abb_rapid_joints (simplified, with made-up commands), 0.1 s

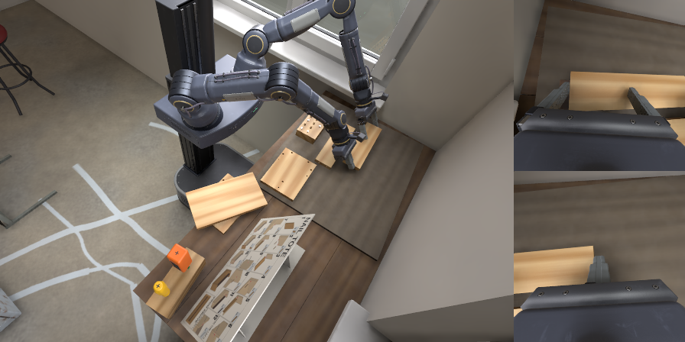R joints -29 76 3 67 96 -36 -89, 646 110 48, 64 1 -76, 4 -100 2, 0. L joints 20 47 -2 92 -90 -7 65, 625 335 57, 64 -11 -76, -4 -99 12, 110. Torso joints 588. Base. Camera 653 -681 970, -26 47 -84, 79 60 9
T_ROB_R: MoveAbsJ [-29.2,76.3,3.4,67.3,95.8,-36.0,-88.9], v10, fine, tool0;
T_ROB_R: g_MoveTo 0.0;
T_ROB_L: MoveAbsJ [20.3,46.9,-2.4,91.9,-90.4,-6.9,64.7], v10, fine, tool0;
T_ROB_L: g_MoveTo 110.0;
Set_torso [587.9];
Set_base [0.0,0.0,0.0];

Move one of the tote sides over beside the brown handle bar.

T_ROB_R: MoveAbsJ [-29.1,76.1,3.6,67.8,95.2,-34.5,-88.2], v80, fine, tool0;
T_ROB_L: MoveAbsJ [19.9,47.3,-2.9,91.7,-93.1,-9.3,67.6], v100, fine, tool0;
T_ROB_L: g_MoveTo 109.6;
Set_base [-0.1,0.1,0.0];
